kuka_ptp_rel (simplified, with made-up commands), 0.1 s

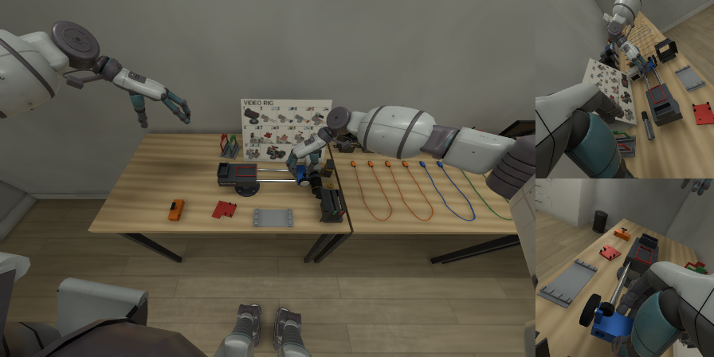R joints 82 39 -96 88 118 -59 -59, 593 -64 109, -20 -1 -98, -14 99 2, 32, tips 21 29 153, 34 81 154, 9 81 154. L joints 94 79 -87 99 119 -66 -57, 579 444 326, 2 0 -100, -35 94 0, 119, tips 21 14 152, 30 -130 154, 6 -130 154. Torso joints 567. Base. Head 8 54. Camera 102 11 718, 58 8 -81, 14 -99 0

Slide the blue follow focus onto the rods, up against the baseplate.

R: PTP_REL {A1 -0.14, A2 -0.16, A3 0.08, A4 -0.12, A5 0.07, A6 0.07, A7 0.11}
R: GRIP(17.1)
